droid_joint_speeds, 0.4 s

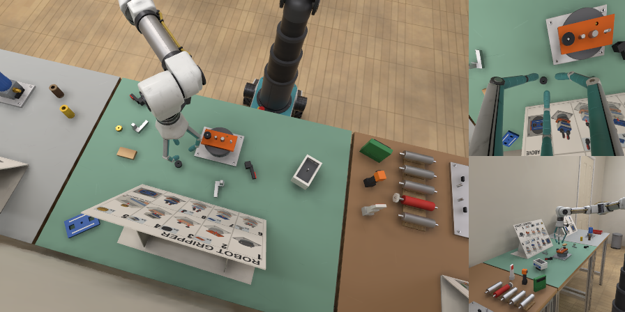R joints 73 41 -81 91 76 -87 -1, 628 -231 90, 0 0 -100, 64 77 0, 42, tips 0 -27 200, 24 13 200, -24 13 200. Torso joints 412. Base. Camera 924 12 875, -38 -9 -92, -29 96 2

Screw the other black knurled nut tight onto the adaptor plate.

[-0.06, -0.09, -0.08, -0.25, -0.05, 0.16, -0.98, 0.76, 0.000, 0.000, 0.000, 0.000, 0.000, 0.000, 0.000, 0.000, 0.000, 0.000, 0.000, 0.000, 0.000]
